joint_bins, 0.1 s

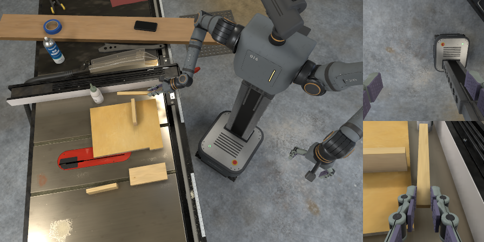R joints -48 40 115 -40 -61 105, 312 -493 72, 53 -69 -50, -78 -62 2, 18. L joints 3 144 111 143 -76 13, 401 337 488, 0 0 -100, 0 -100 0, 106. Torso joints 876. Camera 885 128 1460, -34 -24 -91, -58 81 0

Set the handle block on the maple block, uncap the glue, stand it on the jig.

126 132 123 132 137 131 24 128 128 128 128 128 128 255 128
